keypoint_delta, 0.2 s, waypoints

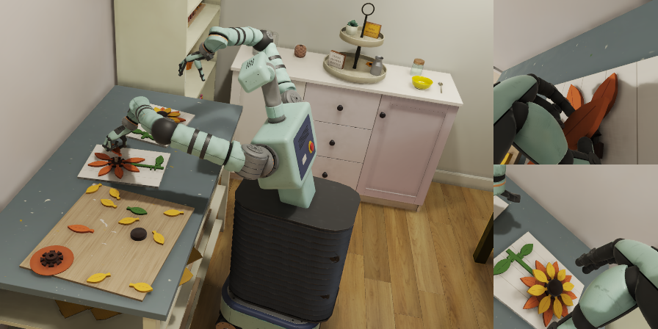R -133 874 1899, 0 100 0, -94 0 34, 81, tips 13 -10 103, 18 89 104, 3 90 105. L -404 1124 1691, -5 100 1, 80 4 59, 17, tips 14 -18 90, 14 -59 92, 5 -37 57. Base. Camera 1173, 6 56 83, 100 -10 0

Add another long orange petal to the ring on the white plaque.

R500500500500499500500499500t500500500m500500500 L493502520503499492505500506t500499499i500503499m500500500 B500500500
